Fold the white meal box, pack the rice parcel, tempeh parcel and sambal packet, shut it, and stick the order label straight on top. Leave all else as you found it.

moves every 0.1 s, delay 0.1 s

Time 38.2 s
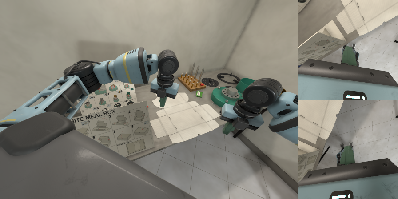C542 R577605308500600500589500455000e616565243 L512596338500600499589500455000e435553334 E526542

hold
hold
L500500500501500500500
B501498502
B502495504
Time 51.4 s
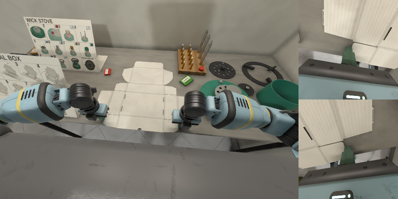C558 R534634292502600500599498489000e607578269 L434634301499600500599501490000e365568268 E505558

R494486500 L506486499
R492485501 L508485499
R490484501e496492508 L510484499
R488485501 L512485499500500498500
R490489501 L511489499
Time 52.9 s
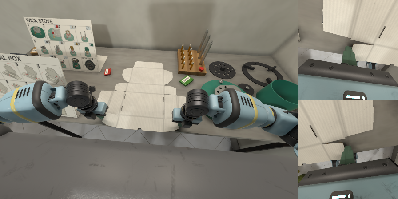C558 R533630292496600501599504489000e608577268 L436631301505600500599495490000e364567267 E505558

R472481503501500511500e495497506 L528481497499501489500
R467485503501500511500 L533485496499501489500
R467490504501500508500 L533491498499500491500
R469494503501500506500 L531495497499499494500
R470501503 L530501497
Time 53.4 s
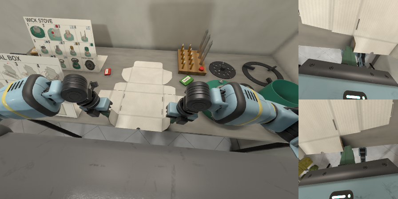C558 R519621293479598502597521490000e605577271 L449622299522598498597478490000e366567269 E505558

R473508503 L528506497
R476514502500500497500 L524512498501500502500
R481517502500500494500 L519516498501500505500
R486518502500500492500 L514519499501500508500
R491518501499500491500e477501510 L510519499501500509500
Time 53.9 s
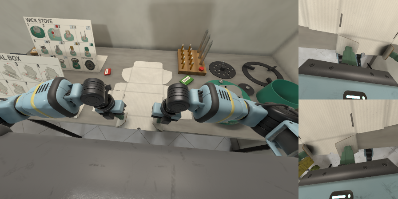C558 R505627295482598502598518490000e589582279 L464627298519598499598481490000e380576280 E505558

R495515501499500492500 L506515499501500508500
R498510501500500493500 L503510500500500507500
R499506500500500496500 L501506500500500504500
R499501500 L501501500
R498486499500500502500 L501487499500500498500e497493503
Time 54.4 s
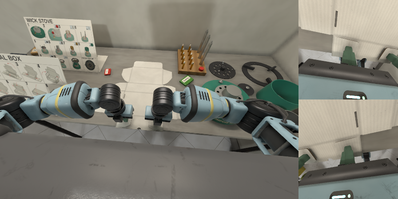C558 R503632296493600501599507490000e582582282 L466633298507600500599493490000e386579283 E505558

R499470501500500504500 L501471501499500496500e493485504
R506460511500500505500 L496460512500500496500
R514462523 L491462525500500497500
R522475535 L485475539
R528487543500500499500 L480487548500500501500
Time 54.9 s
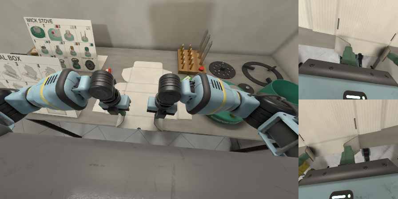C558 R505618300488599502599512490000e586575283 L464619303512599499599488490000e383571285 E505558

R533495546500500497500 L476495551500500503500
R535498546500500497500e511485501 L474499551500500504500
R536502545500500497500e510487500 L473502550501500504500
R537504543500500497500e507490500 L473504549501500503500
R537505542500501497500e503492501 L472506549501500503500
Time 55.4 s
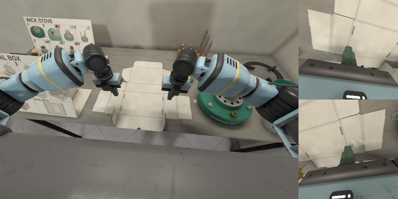C558 R522615323492600501599508490000e593568283 L452615329508600499599492490000e383566287 E505558

R537507542501501497500 L472507548501500503500
R535512540501500497500 L474512545501500503500
R530519534501500496500 L477519539501500504500
R518525521 L486526524
R506528507500500498500 L495528509501500502500e508507502
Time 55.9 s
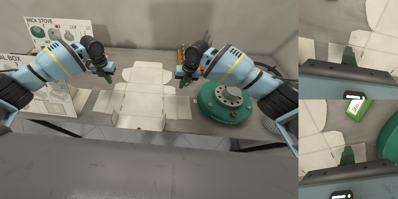C558 R541620344498600500599502489000e592565285 L438621353503600499599497490000e390565292 E505558

R500519500 L499520500501500502500
R499507500501500499500 L500507500
hold
hold
R495510501500499500500 L499510501
